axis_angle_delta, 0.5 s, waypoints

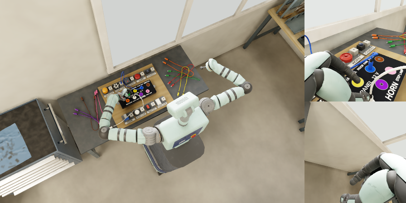R 358 -500 1061, -17 -19 -97, 77 -64 0, 11, tips 13 23 104, 13 56 105, 5 37 63. L 471 172 939, -37 -60 -71, -85 52 1, 10, tips 13 -23 104, 13 -56 105, 6 -37 62. Base. Camera -148 458 2694, 26 -22 -94, -47 -88 7

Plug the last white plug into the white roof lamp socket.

right position: 0.0 0.0 0.0; rotation: 0.66 0.75 0.03 0.1; gripper: 1.1; thumb: 0.0 0.0 0.0; index: 0.0 0.0 0.0; middle: 0.0 0.0 0.0
left position: -0.2 1.1 2.3; rotation: 0.79 -0.47 0.39 4.3; gripper: 1.1; thumb: 0.0 0.0 0.0; index: 0.0 0.0 0.0; middle: 0.0 0.0 0.0
base: 0.0 0.0 0.0
